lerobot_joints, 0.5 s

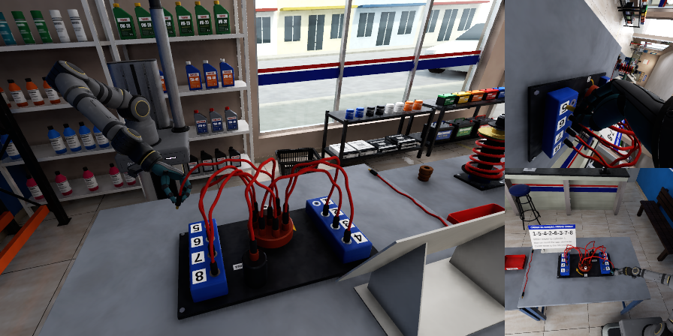R joints 43 52 62 108 0 11 -137, 553 163 136, 77 12 -63, -32 92 -21, 10, tips 13 25 104, 19 47 105, 4 49 105. Torso joints 571. Base. Camera 1149 250 531, -86 19 -48, 24 97 -5
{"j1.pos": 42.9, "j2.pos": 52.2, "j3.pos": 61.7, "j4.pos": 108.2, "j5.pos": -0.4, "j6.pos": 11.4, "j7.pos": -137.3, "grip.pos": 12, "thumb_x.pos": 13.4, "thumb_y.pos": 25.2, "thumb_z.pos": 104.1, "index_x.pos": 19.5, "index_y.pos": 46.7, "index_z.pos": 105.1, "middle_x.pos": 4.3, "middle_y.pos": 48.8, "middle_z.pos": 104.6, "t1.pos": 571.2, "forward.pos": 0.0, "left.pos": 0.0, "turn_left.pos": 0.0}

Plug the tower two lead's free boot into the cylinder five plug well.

{"j1.pos": 39.8, "j2.pos": 67.6, "j3.pos": 65.8, "j4.pos": 113.3, "j5.pos": -1.2, "j6.pos": -21.3, "j7.pos": -140.7, "grip.pos": 0, "thumb_x.pos": 15.9, "thumb_y.pos": 45.2, "thumb_z.pos": 96.9, "index_x.pos": 17.0, "index_y.pos": 33.7, "index_z.pos": 99.3, "middle_x.pos": 4.2, "middle_y.pos": 42.6, "middle_z.pos": 101.7, "t1.pos": 571.6, "forward.pos": 0.0, "left.pos": 0.0, "turn_left.pos": 0.0}
